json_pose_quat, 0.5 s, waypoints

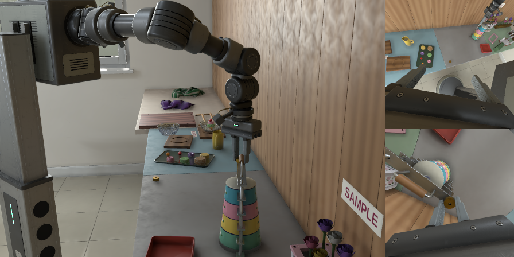R 217 -716 236, 0 0 -100, 3 100 0, 25. L 323 -8 531, 11 -61 -78, -96 -27 8, 110. Base. Camera -707 -1345 659, 72 64 -28, 66 -75 -2
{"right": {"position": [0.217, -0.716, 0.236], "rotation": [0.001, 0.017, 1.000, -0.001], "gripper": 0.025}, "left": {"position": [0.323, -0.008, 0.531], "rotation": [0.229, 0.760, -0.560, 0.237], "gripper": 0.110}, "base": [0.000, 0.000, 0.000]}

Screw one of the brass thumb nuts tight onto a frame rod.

{"right": {"position": [0.217, -0.718, 0.235], "rotation": [0.000, -0.068, 0.998, 0.000], "gripper": 0.000}, "left": {"position": [0.323, -0.009, 0.532]}, "base": [0.000, 0.000, -0.001]}
